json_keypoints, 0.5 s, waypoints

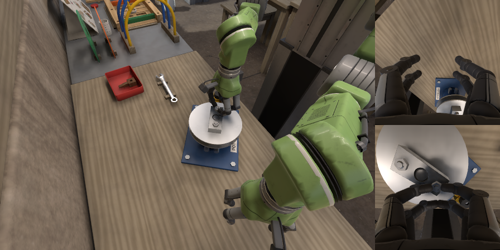R 323 5 933, -1 0 -100, -4 -100 0, 12, tips 18 -15 130, 18 13 130, -18 6 129, -18 -6 129. L 473 317 976, 0 0 -100, 78 -62 0, 69, tips 18 42 146, 18 -43 147, -18 -43 146, -18 43 146. Base. Camera 635 324 1416, -29 -52 -80, -87 49 0
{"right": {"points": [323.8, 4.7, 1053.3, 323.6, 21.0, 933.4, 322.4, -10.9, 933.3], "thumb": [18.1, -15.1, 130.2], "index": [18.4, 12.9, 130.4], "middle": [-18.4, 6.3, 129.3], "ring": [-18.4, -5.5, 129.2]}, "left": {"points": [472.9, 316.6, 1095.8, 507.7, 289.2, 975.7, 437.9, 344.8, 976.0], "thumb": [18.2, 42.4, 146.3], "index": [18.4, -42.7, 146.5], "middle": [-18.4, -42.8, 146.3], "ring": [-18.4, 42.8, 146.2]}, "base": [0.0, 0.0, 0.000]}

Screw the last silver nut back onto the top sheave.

{"right": {"points": [335.5, 20.1, 1053.1, 344.5, 24.5, 933.1, 325.9, 17.1, 933.1], "thumb": [18.2, -8.4, 126.9], "index": [18.4, 3.3, 125.3], "middle": [-18.4, -1.5, 125.1], "ring": [-18.4, 0.3, 125.8]}, "left": {"points": [473.3, 316.7, 1095.4, 508.1, 288.4, 975.4, 438.3, 344.4, 975.3], "thumb": [18.2, 42.6, 146.3], "index": [18.4, -43.5, 146.5], "middle": [-18.4, -43.1, 146.3], "ring": [-18.4, 43.2, 146.2]}, "base": [-0.2, 0.1, -0.001]}
